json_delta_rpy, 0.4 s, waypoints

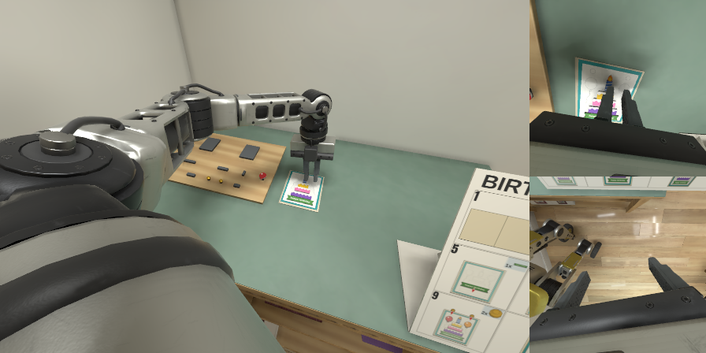R 319 -271 1037, 0 0 -100, 71 -71 0, 100. L 501 325 879, -4 -16 -99, 53 -84 12, 15. Base. Head 49 44. Camera 94 62 1324, 47 55 -69, 75 -66 0

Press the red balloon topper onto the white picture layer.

{"right": {"position": {"x": 0.0, "y": 0.0, "z": 0.1}}, "left": {"position": {"x": -74.5, "y": 86.3, "z": 24.2}, "rotation": {"roll": 8.0, "pitch": -2.0, "yaw": -1.0}, "grip": 0.32}, "base": {"forward": -0.1, "left": 0.0, "turn_left": 0.0}, "head": {"pan": -0.1, "tilt": 0.0}}
